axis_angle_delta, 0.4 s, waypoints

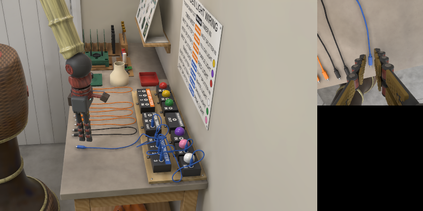R 386 -436 72, 4 3 -100, -43 -90 -4, 19. Base. Camera 234 -1509 831, 32 80 -51, 94 -34 5

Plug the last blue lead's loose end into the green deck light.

position: -0.7 0.6 -0.9; rotation: -0.12 0.98 -0.13 4.4
base: 0.0 0.0 0.0
